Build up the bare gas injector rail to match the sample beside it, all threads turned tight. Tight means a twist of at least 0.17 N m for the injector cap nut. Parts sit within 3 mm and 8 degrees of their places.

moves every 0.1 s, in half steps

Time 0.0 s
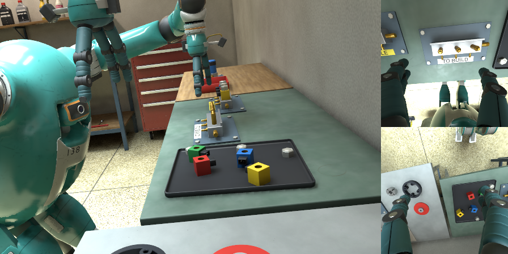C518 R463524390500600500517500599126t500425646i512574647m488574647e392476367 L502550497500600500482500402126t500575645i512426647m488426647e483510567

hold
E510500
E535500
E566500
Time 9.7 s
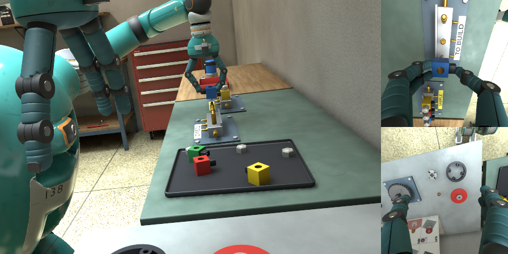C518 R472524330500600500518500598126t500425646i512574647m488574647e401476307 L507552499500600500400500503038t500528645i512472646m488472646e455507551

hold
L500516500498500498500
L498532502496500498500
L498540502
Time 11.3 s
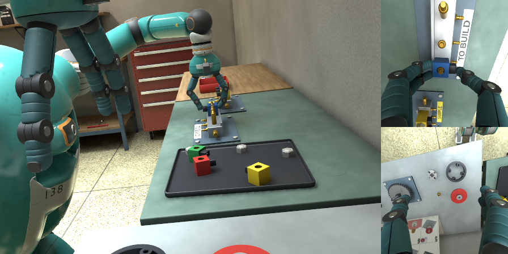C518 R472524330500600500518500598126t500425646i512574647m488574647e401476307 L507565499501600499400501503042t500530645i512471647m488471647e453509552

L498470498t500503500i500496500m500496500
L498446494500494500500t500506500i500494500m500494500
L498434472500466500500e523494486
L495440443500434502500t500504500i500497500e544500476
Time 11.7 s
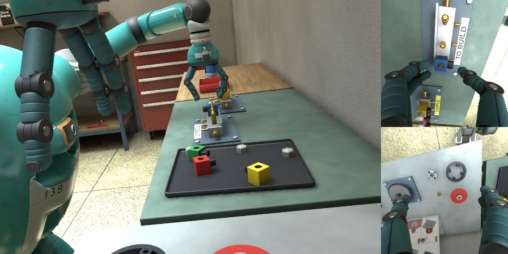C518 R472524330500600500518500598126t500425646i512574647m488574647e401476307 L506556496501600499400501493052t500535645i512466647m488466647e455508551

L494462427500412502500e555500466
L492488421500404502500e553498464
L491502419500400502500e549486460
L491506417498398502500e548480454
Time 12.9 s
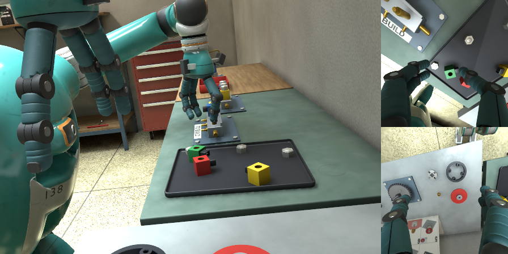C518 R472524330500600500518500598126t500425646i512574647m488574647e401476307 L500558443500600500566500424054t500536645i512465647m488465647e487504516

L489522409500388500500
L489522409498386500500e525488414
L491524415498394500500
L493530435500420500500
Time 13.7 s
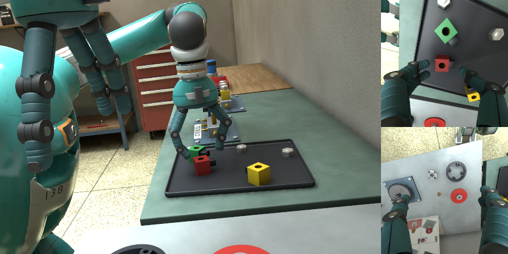C518 R472524330500600500518500598126t500425646i512574647m488574647e401476307 L498567418500600500598500519054t500536645i512465647m488465647e494504493

hold
L502510500
L504522498
L502528498
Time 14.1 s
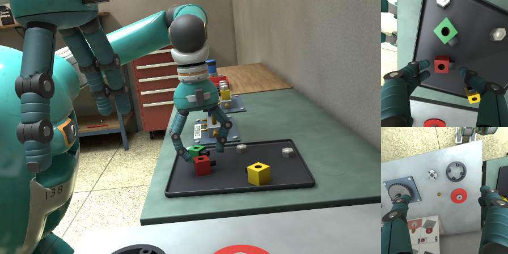C518 R472524330500600500518500598126t500425646i512574647m488574647e401476307 L498569418500600500598500518054t500536645i512465647m488465647e495505493

L502526500
L500524500
L500520500
hold
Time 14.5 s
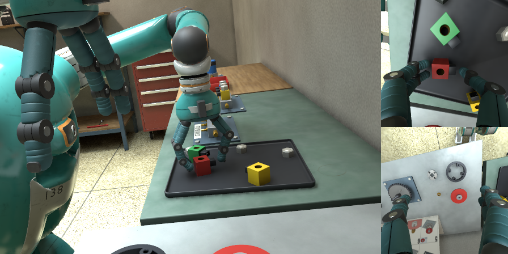C518 R472524330500600500518500598126t500425646i512574647m488574647e401476307 L498574418500600500598500518054t500536645i512465647m488465647e496508493

L500504500
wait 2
Lt500496500i500504500m500504500
Lt500495500i500505500m500505500
Lt500495500i500505500m500505500
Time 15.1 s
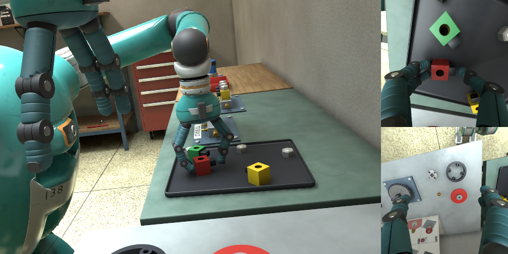C518 R472524330500600500518500598126t500425646i512574647m488574647e401476307 L498575418500600500598500518049t500534645i512467647m488467647e496508493

Lt500495500i500505500m500505500
Lt500495500i500505500m500505500
Lt500498500i500502500m500502500
Lt500489497i500509498m500509498
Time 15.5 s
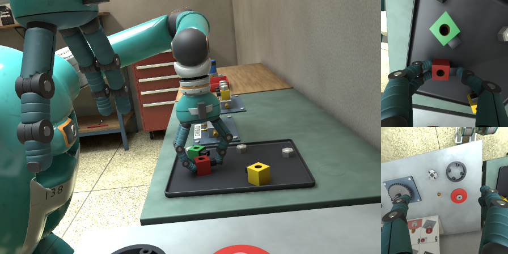C518 R472524330500600500518500598126t500425646i512574647m488574647e401476307 L498575418500600500598500518042t500530646i512471647m488471647e496508493

Lt500479493i500516495m500516495
L500494500t500476491i500519494m500518494
L500472500t500478492i500517495m500517495
L500446504500506500500
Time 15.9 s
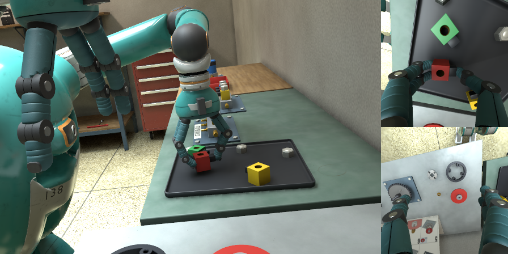C518 R472524330500600500518500598126t500425646i512574647m488574647e401476307 L498571418500600500598500518038t500528645i512473646m488473646e495507493

L504436528500538500500t500479493
L506440555502574500500m500516496
L508454571502598500500
L510468575500606500500e478496572
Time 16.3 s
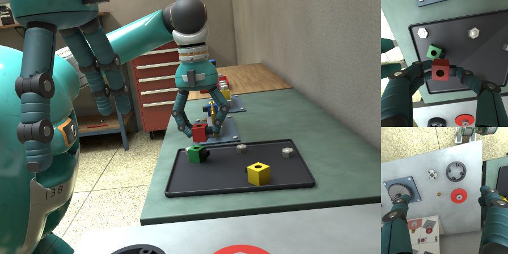C518 R472524330500600500518500598126t500425646i512574647m488574647e401476307 L500560430500600500593500463038t500528645i512473646m488472646e492503502

L508478577500608500500t500480494i500516496
L508478577500610500500
L510478577502610500500
L510478577502610500500t500481494
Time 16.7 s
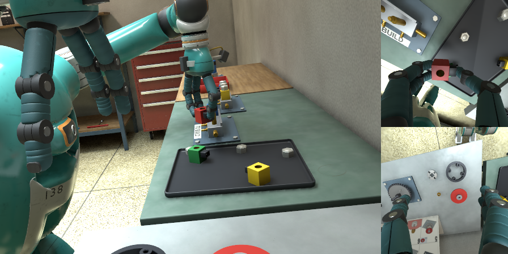C518 R472524330500600500518500598126t500425646i512574647m488574647e401476306 L501555446500600500538500408038t500528645i512472646m488472646e487504518

L508482577502610500500m500515496e463500563
L508486577500610500500
L508488577500610500500
L510492577502610500500
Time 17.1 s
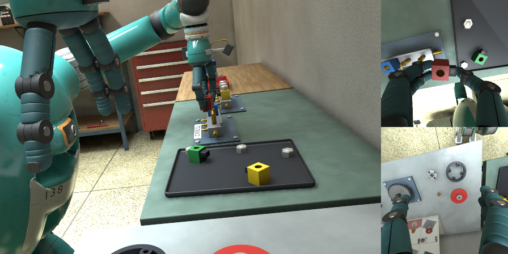C518 R472524330500600500518500598126t500425646i512574647m488574647e401476306 L503552463500600499460500408038t500528645i512472646m488472646e478505531

L510498577502610500500
L510500577502610500500e454504548
L508502577500610500500e450500546
L508502573500604500500e453500540
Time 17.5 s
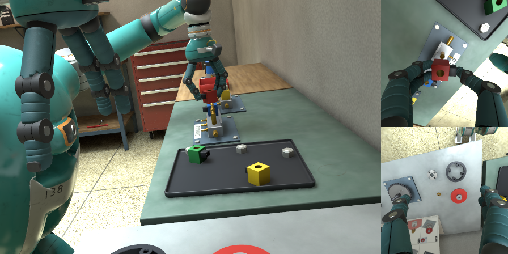C518 R472524330500600500518500598126t500425646i512574647m488574647e401476307 L505552479500600500406500465038t500528645i512472646m488472646e468507542

L505502557502582500500e464500529
L505502537502556500500e477496516
L502502520502534500500
L501498510500518500500
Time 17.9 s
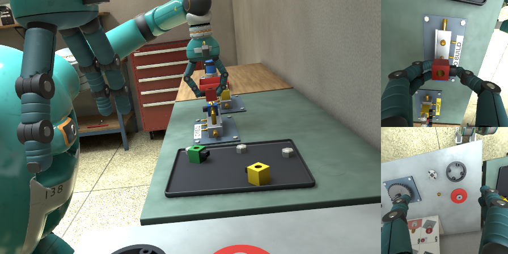C518 R472524330500600500518500598126t500425646i512574647m488574647e401476307 L506553487500600500400500502038t500528645i512472646m488472646e462506546

L500500504
L502500502500502500500
hold
hold
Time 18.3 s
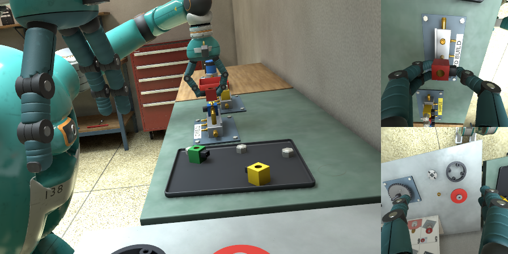C518 R472524330500600500518500598126t500425646i512574647m488574647e401476307 L506553487500600500400500504038t500528645i512472646m488472646e462506546

L498514500
L498526500500498500500
L500532500
L500530500
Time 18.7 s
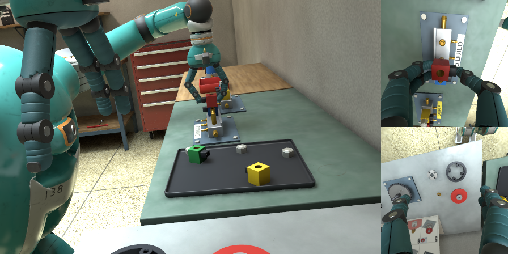C518 R472524330500600500518500598126t500425646i512574647m488574647e401476307 L506558487500600500400500503038t500528645i512472646m488472646e462507547

L500532500
L500536500
L500534500
L500528500
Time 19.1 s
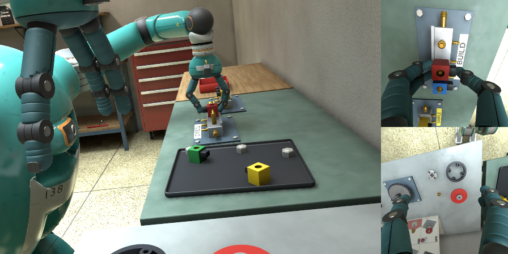C518 R472524330500600500518500598126t500425646i512574647m488574647e401476307 L506565487500600500400500503038t500528645i512472646m488472646e462509547

L500516498
L500508500
L500504500
hold
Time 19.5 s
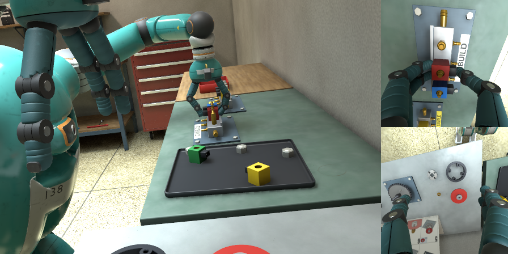C518 R472524330500600500518500598126t500425646i512574647m488574647e401476307 L506567487500600500400500503038t500528645i512472646m488472646e462510547

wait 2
L500498500t500490498i500508499m500508499
Lt500501500i500501500m500501500
L500496500t500501500i500499500m500499500
L500492500t500502500i500497500m500497500
L500470500t500503500i500496500m500496500
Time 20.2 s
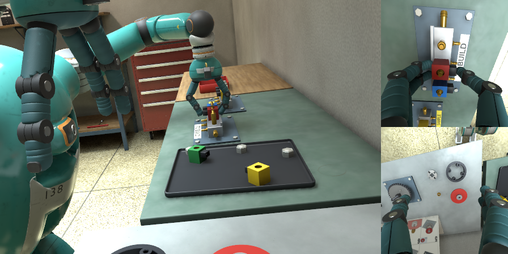C518 R472524330500600500518500598126t500425646i512574647m488574647e401476307 L506566487500600500400500503044t500531645i512470647m488470647e462509547

L500446496500502500500t500506500i500494500m500494500
L504430470500508500500
L511430443500518500500
L517454411500528500500e571498440
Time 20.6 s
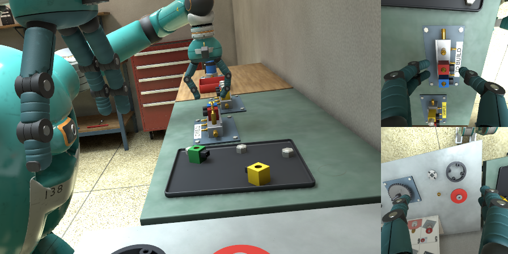C518 R472524330500600500518500598126t500425646i512574647m488574647e401476307 L508552479500600500401500512054t500536645i512465647m488465647e467508543

L521486391500534500500e581502422
L522504381500536500500
L522512381500536500500
L522516383500536500500
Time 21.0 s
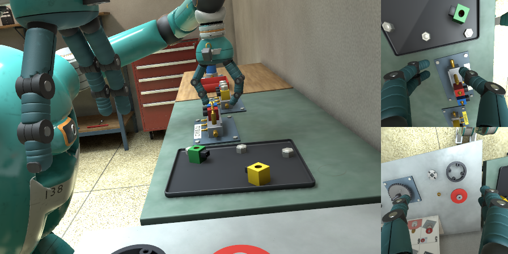C518 R472524330500600500518500598126t500425646i512574647m488574647e401476307 L512552454500600500407500538054t500536645i512465647m488465647e484510525

L522522383500538500500
L522524383498536498500e547512395
L522524383498536498500e537510397
L522524383498536500500e529510392
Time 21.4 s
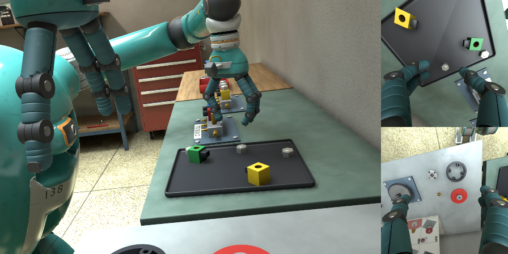C518 R472524330500600500518500598126t500425646i512574647m488574647e401476307 L517557429500600500421500562054t500536645i512465647m488465647e495513502

L521526385500536500500
L521526385500536498500
L519526391498534498500
L515530421498526498500
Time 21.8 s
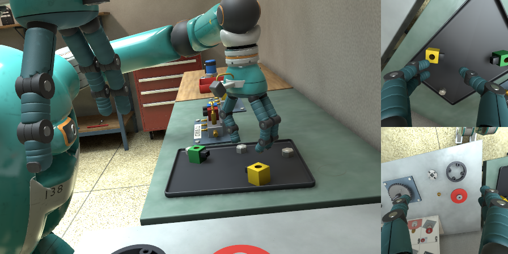C518 R472524330500600500518500598126t500425646i512574647m488574647e401476307 L521563405500600500439499580054t500536645i512465647m488465647e498515478

L510532453500516498500
L506522480
L500508494498502500500
hold
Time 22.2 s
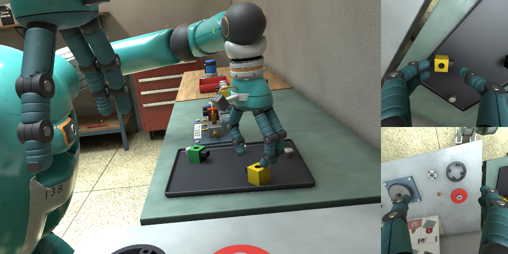C518 R472524330500600500518500598126t500425646i512574647m488574647e401476307 L522567401500600500443500582054t500536645i512465647m488465647e497518471

hold
hold
hold
L500512500
L502522500500502500500
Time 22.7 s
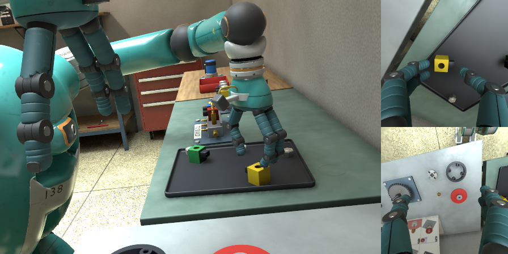C518 R472524330500600500518500598126t500425646i512574647m488574647e401476307 L522568401500600500443500582054t500536645i512465647m488465647e497518471

L500528500
L500526500
L500524502
L500520502
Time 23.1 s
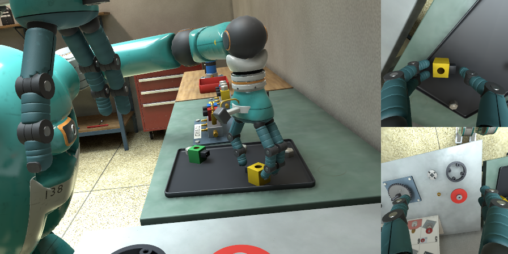C518 R472524330500600500518500598126t500425646i512574647m488574647e401476307 L522573401500600500444500583054t500536645i512465647m488465647e498521472

L500512500
hold
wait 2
Lt500495500i500505500m500505500
hold
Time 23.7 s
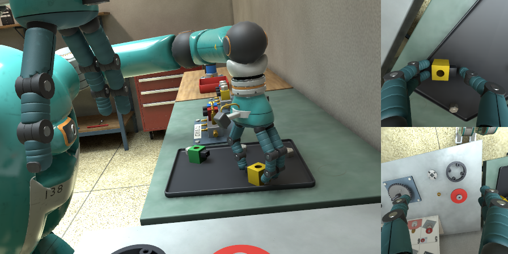C518 R472524330500600500518500598126t500425646i512574647m488574647e401476307 L522575401500600500444500583053t500535645i512465647m488465647e498522472

Lt500495500i500505500m500505500
Lt500495500i500505500m500505500
Lt500495500i500505500m500505500
Lt500494499i500505499m500505499
Lt500485496i500512497m500511497
Lt500477491i500518494m500518494
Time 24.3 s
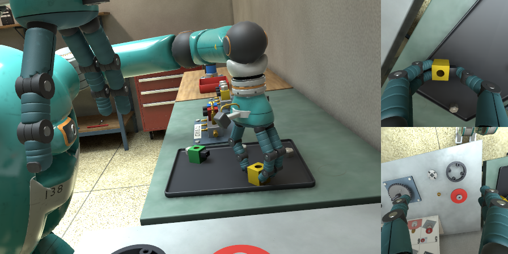C518 R472524330500600500518500598126t500425646i512574647m488574647e401476307 L522575401500600500444500583039t500528645i512472647m488472646e498522472

L500486500t500478492m500517495
L500460500i500518495m500517495
L496438520500494500500t500479493i500517495
L488434553500482500500t500480494m500517496
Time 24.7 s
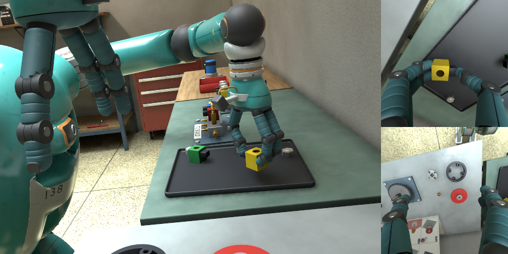C518 R472524330500600500518500598126t500425646i512574647m488574647e401476307 L521566404500600500441500581038t500527645i512472646m488472646e497518473

L481444581500470500500i500517496
L478460601500464500500
L477470608500462502500t500481494i500516496m500516496
L477472610500460502500i500515496m500515496
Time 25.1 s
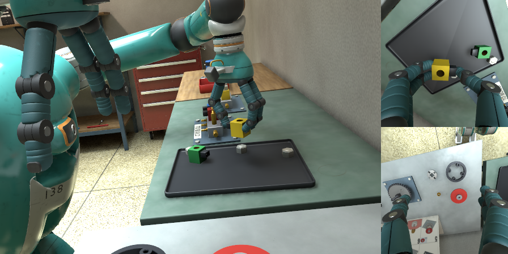C518 R472524330500600500518500598126t500425646i512574647m488574647e401476307 L517557425500600500422501563038t500528645i512473647m488473646e497514494

L475472610500460502500t500482494i500514496m500514496
L475476610502460502500t500483495e463478603
L475482610502458502500m500513497
L477486612502458500500
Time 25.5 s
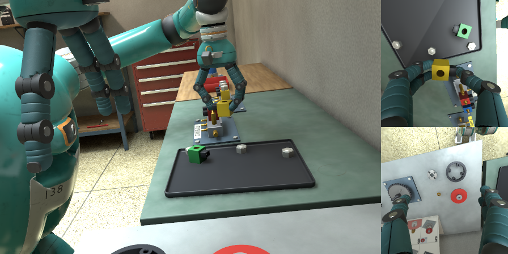C518 R472524330500600500518500598126t500425646i512574647m488574647e401476307 L511552449500600500407500536038t500528645i512472646m488472646e489510516

L477494612500460500500i500513497
L475500612500460502500
L478502597500466502500
L484502569502474500500
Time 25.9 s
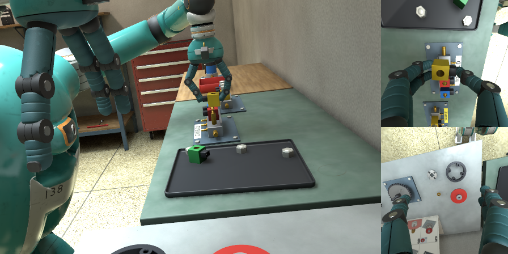C518 R472524330500600500518500598126t500425646i512574647m488574647e401476307 L506552471500600500400500510039t500528645i512472647m488472647e475509536

L493502540502484500500
L496502522500492500500
L499500510500496500500
L500500504t500484496
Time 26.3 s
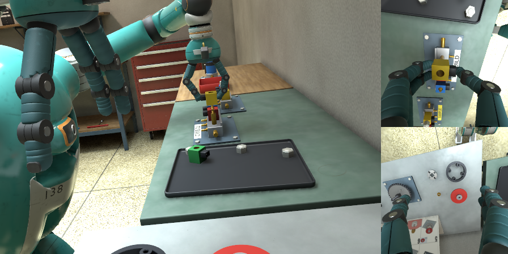C518 R472524330500600500518500598126t500425646i512574647m488574647e401476307 L506553476500600500400500503039t500528645i512472647m488472647e470508540

hold
L500500500
Li500512497m500512497
L500506500t500485495
L498520498t500486496m500511497
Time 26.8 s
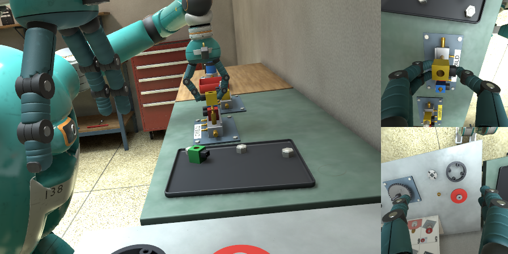C518 R472524330500600500518500598126t500425646i512574647m488574647e401476307 L506553476500600500400500503039t500528645i512472647m488472647e470508540

L498530498i500511497
L500530500
L500530500
L500534500
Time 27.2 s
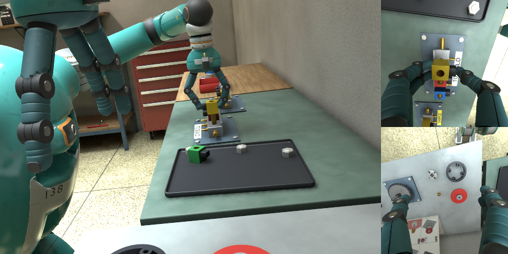C518 R472524330500600500518500598126t500425646i512574647m488574647e401476307 L506560475500600500400500503039t500528645i512472647m488472647e470510541

L500536500e500504500
L500532500
L498520500
L498512500
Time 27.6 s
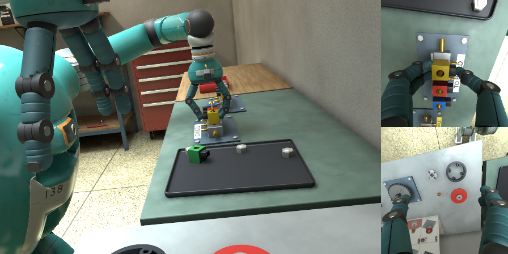C518 R472524330500600500518500598126t500425646i512574647m488574647e401476307 L506566475500600500400500503039t500528645i512472647m488472647e470511541

L500506500
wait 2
Lt500489497i500509498m500509498
Lt500496499i500503499m500503499
L500498500t500501500i500499500m500499500
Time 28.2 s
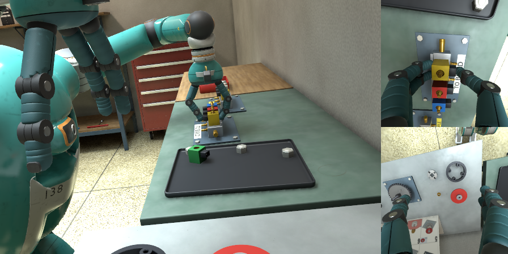C518 R472524330500600500518500598126t500425646i512574647m488574647e401476307 L506567475500600500400500503040t500529645i512471647m488471647e470512542

L500492500t500502500i500498500m500498500
L500474500t500503500i500497500m500497500
L498454496t500504500i500496500m500496500
L488436479500508500500t500504500m500497500
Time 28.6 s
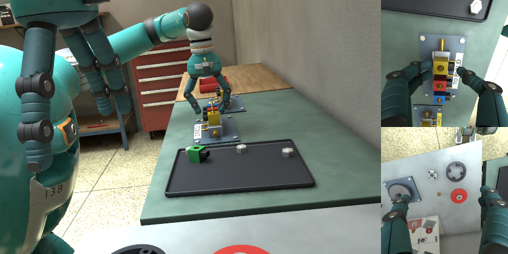C518 R472524330500600500518500598126t500425646i512574647m488574647e401476307 L505560475500600500400500504048t500532645i512468647m488468647e470510541

L477430458500518500500
L463454433500530500500
L453484414500538502500e549494444
L449508410502540502500e551498440
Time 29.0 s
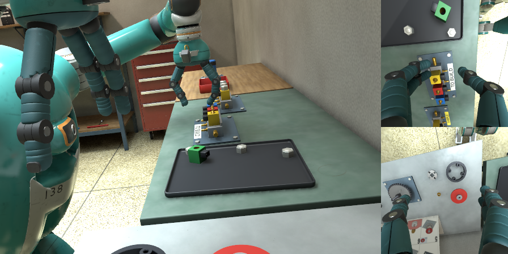C518 R472524330500600500518500598126t500425646i512574647m488574647e401476307 L497552460500600500404500527050t500534645i512467647m488467647e478508533

L455522416500538500500
L465542435500528500500
L476558456500518500500
L488558477498510500500
